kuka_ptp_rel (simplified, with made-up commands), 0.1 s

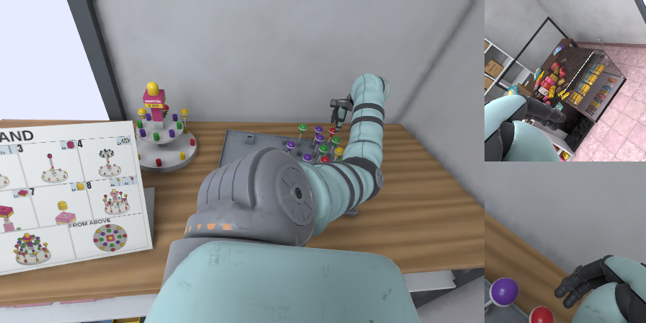R joints -44 38 101 60 71 -84 15, -256 -789 116, 0 0 -100, -6 -100 0, 34, tips 12 16 105, 20 63 106, 5 62 106. L joints 106 93 -55 112 135 -113 84, 414 292 457, 1 0 -100, -100 0 -1, 81, tips 13 10 103, 18 -89 104, 3 -90 105. Torso joints 281. Base. Head -85 44. Camera 41 -83 564, 1 -72 -69, -99 -9 8

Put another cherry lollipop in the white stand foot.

R: PTP_REL {A1 0.03, A2 -0.04, A3 -0.04, A4 0.14, A5 -0.02, A6 -0.05, A7 0.12}
R: GRIP(33.5)
